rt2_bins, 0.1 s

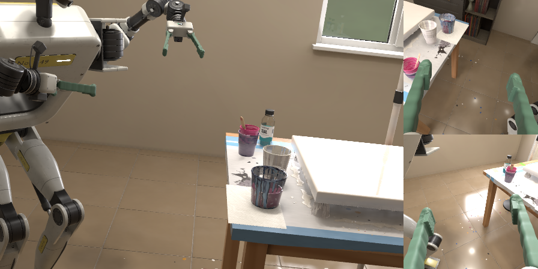R 468 -70 284, -27 92 -28, 92 33 19, 124. L 305 492 334, 75 -45 -48, -52 -85 -1, 124. Camera 1748 -849 673, -66 68 -31, 69 72 10

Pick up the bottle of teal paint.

0 128 128 121 128 128 128 0 128 128 121 128 128 128 0
